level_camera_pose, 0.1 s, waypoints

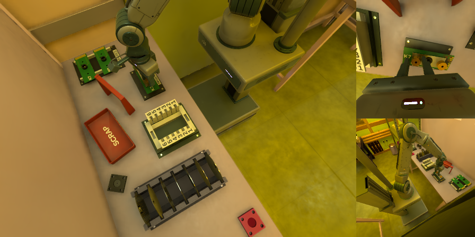R -131 529 372, 0 100 0, -69 0 72, 33. Base. Camera 1440, -3 93 37, 100 4 0
R467632343500600500431500572033 B500500500

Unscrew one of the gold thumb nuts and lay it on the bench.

R467632343500600500431500572000
